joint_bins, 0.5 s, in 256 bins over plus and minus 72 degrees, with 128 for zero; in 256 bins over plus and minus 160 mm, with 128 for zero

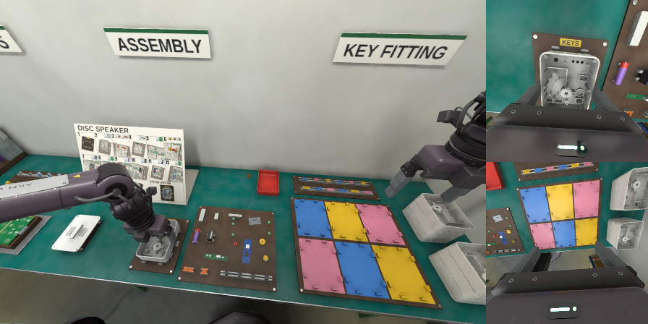R joints -11 132 16 114 -72 38 130, 412 -356 305, 0 0 -100, 0 -100 0, 110. L joints 93 75 -117 121 -68 -12 -45, 350 313 40, 0 0 -100, 2 -100 0, 94. Torso joints 738. Base. Camera 135 9 645, 70 8 -71, 11 -99 0

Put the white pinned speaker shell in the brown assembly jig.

127 129 129 127 128 128 128 255 124 126 127 124 133 126 126 195 128 128 128 128
